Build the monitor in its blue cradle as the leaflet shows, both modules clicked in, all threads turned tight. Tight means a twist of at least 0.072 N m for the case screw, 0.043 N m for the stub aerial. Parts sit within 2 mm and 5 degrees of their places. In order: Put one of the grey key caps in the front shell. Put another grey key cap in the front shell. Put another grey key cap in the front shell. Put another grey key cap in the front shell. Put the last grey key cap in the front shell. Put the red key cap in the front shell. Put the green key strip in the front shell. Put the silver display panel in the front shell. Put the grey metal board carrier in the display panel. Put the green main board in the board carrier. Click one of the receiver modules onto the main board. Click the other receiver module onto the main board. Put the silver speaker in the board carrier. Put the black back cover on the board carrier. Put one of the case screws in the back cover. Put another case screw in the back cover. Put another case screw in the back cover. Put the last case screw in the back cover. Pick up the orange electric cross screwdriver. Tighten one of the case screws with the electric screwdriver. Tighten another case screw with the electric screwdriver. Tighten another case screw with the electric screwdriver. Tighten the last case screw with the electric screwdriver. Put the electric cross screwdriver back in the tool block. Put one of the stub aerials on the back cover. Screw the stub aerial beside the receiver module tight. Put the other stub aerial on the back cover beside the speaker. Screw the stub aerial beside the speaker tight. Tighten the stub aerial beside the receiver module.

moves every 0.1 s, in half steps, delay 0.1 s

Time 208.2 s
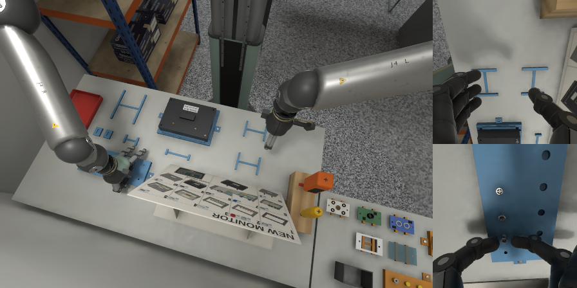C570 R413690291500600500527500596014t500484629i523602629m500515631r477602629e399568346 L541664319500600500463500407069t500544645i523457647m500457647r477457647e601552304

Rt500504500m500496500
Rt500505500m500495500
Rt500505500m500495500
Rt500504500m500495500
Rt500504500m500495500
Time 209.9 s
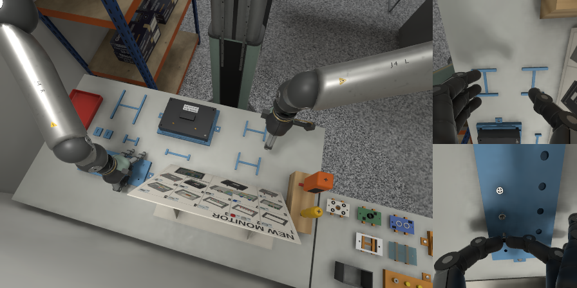C570 R414688291500600500527500596003t500488629i523592637m500509631r477593637e398567346 L541664319500600500463500407069t500544645i523457647m500457647r477457647e601552304

R498464502i500497502
R501444504
R516436517e477456505
R541446538500502502500
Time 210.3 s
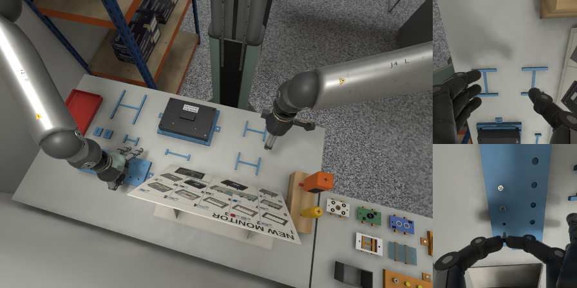C570 R415677292500600500527500596003t500488629i523589639m500509631r477595636e393559348 L541664319500600500463500407069t500544645i523457647m500457647r477457647e601552304

R562466556
R572484564500500500500
R576494565
R577500567
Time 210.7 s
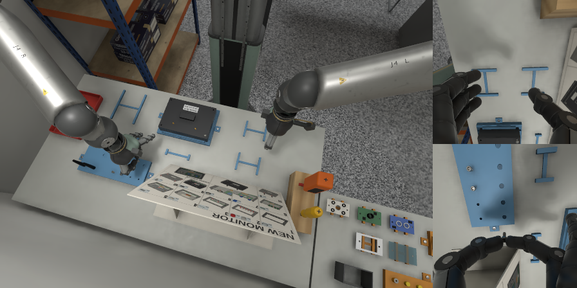C570 R430673305500600499528501596003t500488629i523589639m500509631r477595636e390557350 L541664319500600500463500407069t500544645i523457647m500457647r477457647e601552304

R577500567
R579498566e516510488
R576498565e523510483
R577500567
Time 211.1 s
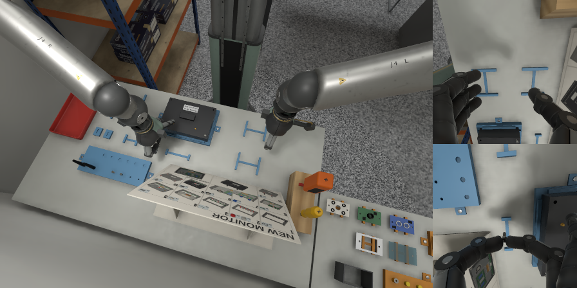C570 R447673319500600499528501596003t500488629i523589639m500509631r477595636e393560348 L541664319500600500463500407069t500544645i523457647m500457647r477457647e601552304

R576500565
R576498565
R577498567
R577498567
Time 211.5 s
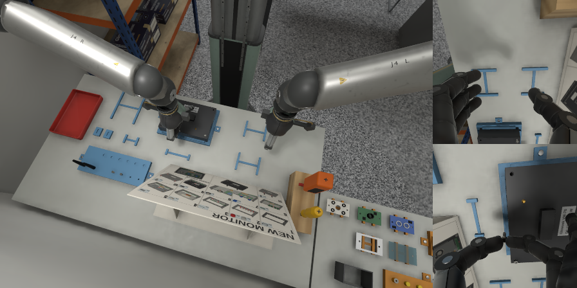C570 R464673333500600500528500596003t500488629i523589639m500509631r477595636e401565344 L541664319500600500463500407069t500544645i523457647m500457647r477457647e601552304

R574498565
R577498567
R576500565e574526475
R574502563
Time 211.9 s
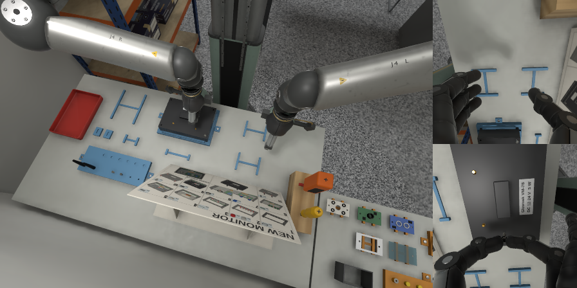C570 R481673347500600499528501596003t500488629i523589639m500509631r477595636e415572338 L541664319500600500463500407069t500544645i523457647m500457647r477457647e601552304

R562512556
R539526536500502500500
R517526519
R504514507
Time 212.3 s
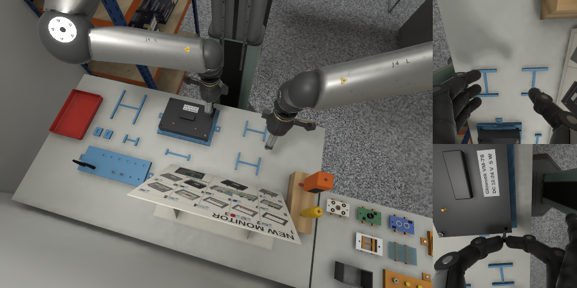C570 R491677355499600500529501596003t500488629i523589639m500509631r477595636e426578337 L541664319500600500463500407069t500544645i523457647m500457647r477457647e601552304

hold
hold
hold
R500506502501500504500
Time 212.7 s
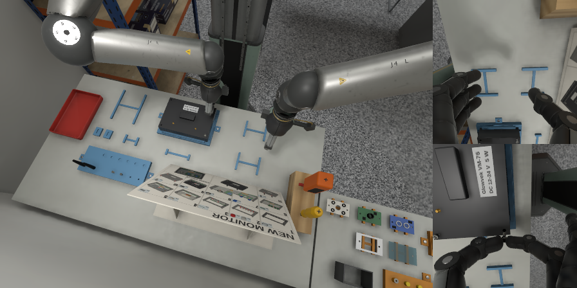C570 R491678355500600500529500596003t500488629i523589639m500509631r477595636e426579338 L541664319500600500463500407069t500544645i523457647m500457647r477457647e601552304

R498512502502500508500
R498510502501500506500
R498506502
R498506502
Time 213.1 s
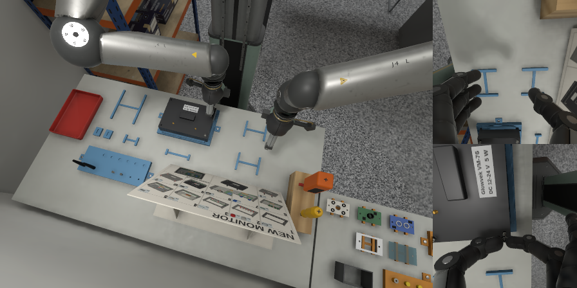C570 R491680355496600501529501596003t500488629i523589639m500509631r477595636e429580337 L541664319500600500463500407069t500544645i523457647m500457647r477457647e601552304

R498506502500500500500
R498504502
R498504502
hold
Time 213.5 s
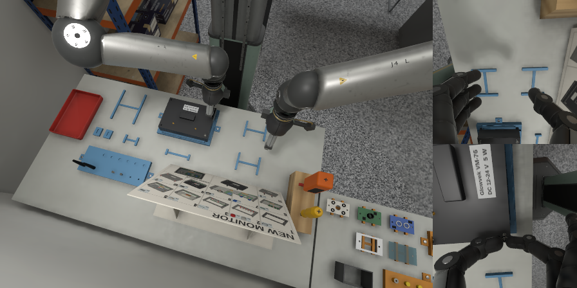C570 R491682355496600501529500596003t500488629i523589639m500509631r477595636e429581338 L541664319500600500463500407069t500544645i523457647m500457647r477457647e601552304

hold
Rt500503498m500496499
hold
hold
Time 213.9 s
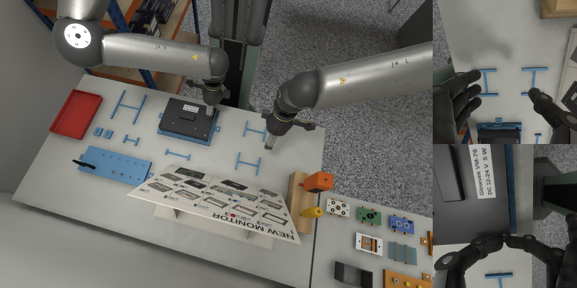C570 R491682355496600501529500596002t500489629i523589639m500509631r477595636e429581338 L541664319500600500463500407069t500544645i523457647m500457647r477457647e601552304

R498502502
R498506502
R498508502
R498508502
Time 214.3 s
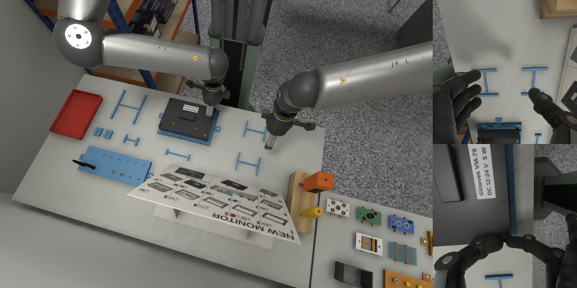C570 R491683355496600501529500596002t500489629i523589639m500509632r477595636e429581338 L541664319500600500463500407069t500544645i523457647m500457647r477457647e601552304

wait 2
Rm500497499
Rt500501500m500499500
Rt500499500m500501500
hold
Rt500498500m500501500
R500500502t500498500m500502500
Rt500496500m500504500
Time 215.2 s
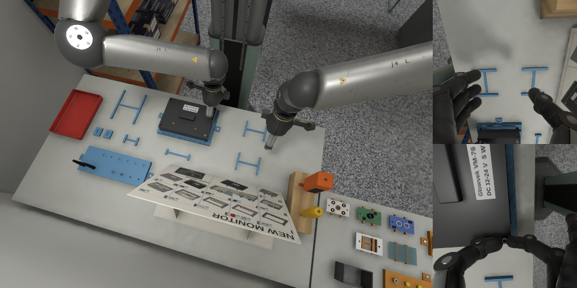C570 R491684355496600501529501596006t500487629i523589639m500511631r477595636e429582338 L541664319500600500463500407069t500544645i523457647m500457647r477457647e601552304

Rt500498500m500504500
Ri500505497r500503498
Ri500509494r500505496
R498498502i500510493
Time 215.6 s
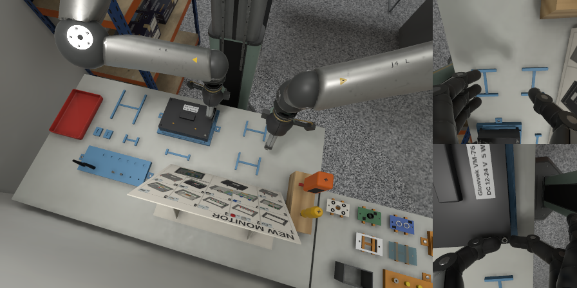C570 R491684355496600501529500596011t500485629i523593637m500514631r477596635e430582338 L541664319500600500463500407069t500544645i523457647m500457647r477457647e601552304

R498488502i500508494m500500499r500504496
R498478502i500505496r500504496
R498484502i500503497
Rr500503498
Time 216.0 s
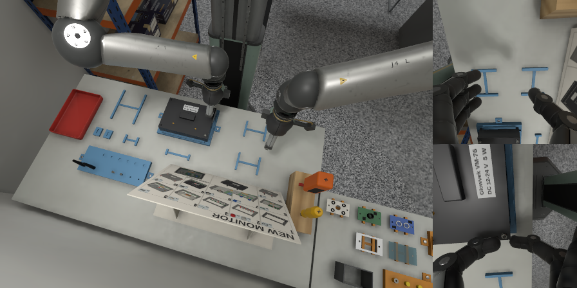C570 R491681355496600501529500596011t500485629i523601630m500514630r477598633e429580338 L541664319500600500463500407069t500544645i523457647m500457647r477457647e601552304

hold
R498498502r500504496
R496494501t500498500m500501500
R491480496
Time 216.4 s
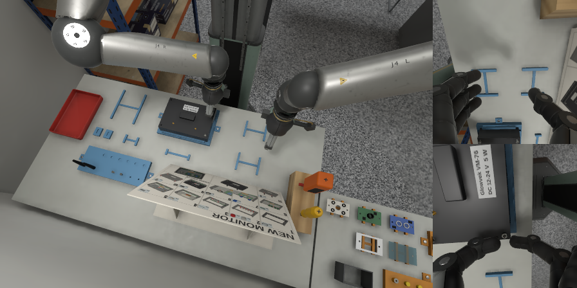C570 R490680355496600501529500596012t500484629i523602629m500514630r477602630e429580337 L541664319500600500463500407069t500544645i523457647m500457647r477457647e601552304

R479466488e482460486
R454472469e457452491
R429486450e426458507
R413496442500500498500e412460518
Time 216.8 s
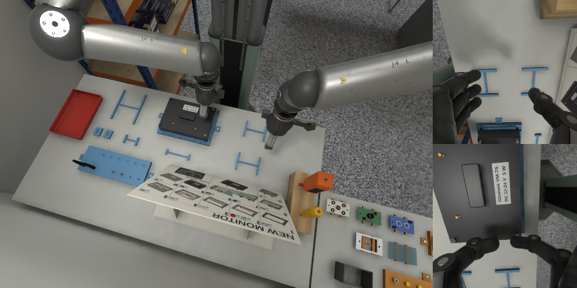C570 R481675348495600501529501596014t500483629i523602629m500515630r477602629e420571337 L541664319500600500463500407069t500544645i523457647m500457647r477457647e601552304

R413498442
R413498442
R415500439500498498500
R416500439
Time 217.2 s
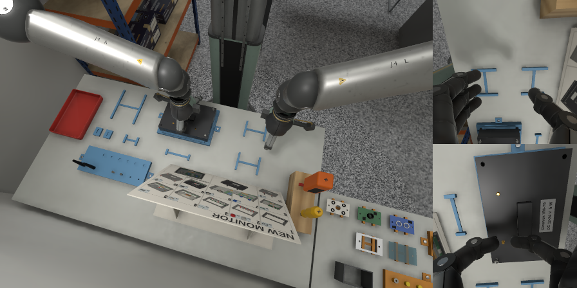C570 R460675333497600501528500596014t500483629i523602629m500515630r477602629e402564342 L541664319500600500463500407069t500544645i523457647m500457647r477457647e601552304

R417498441
R413498440
R413500440500500498500
R415500441e471478519
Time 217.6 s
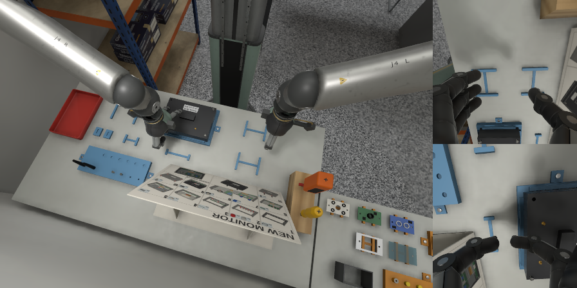C570 R443675321498600501528500596014t500483629i523602629m500515630r477602629e392559348 L541664319500600500463500407069t500544645i523457647m500457647r477457647e601552304

R417498441e480480513
R416498439498500498500e486486509
R415500441
R414498437
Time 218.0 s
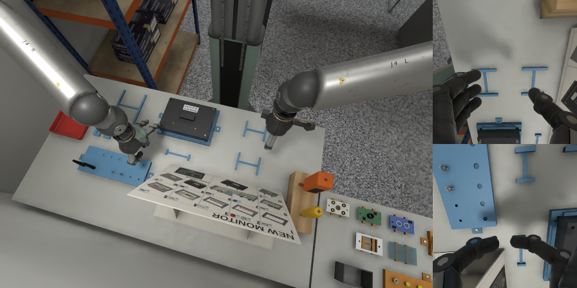C570 R422675305499600500528500596014t500483629i523602629m500515630r477602629e389556351 L541664319500600500463500407069t500544645i523457647m500457647r477457647e601552304

R415502441
R424516445500500498500
R434534453
R461548474498500500500
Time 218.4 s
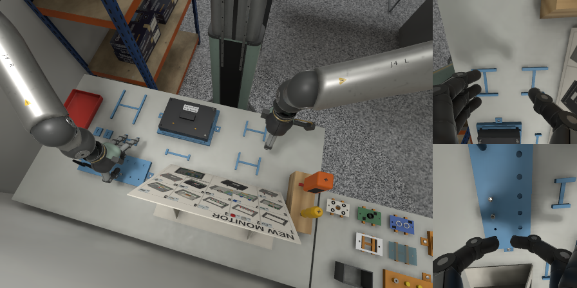C570 R407679295500600501528499596014t500483629i523602629m500515630r477602629e391558349 L541664319500600500463500407069t500544645i523457647m500457647r477457647e601552304

R488552492
R500532502
hold
R501498504
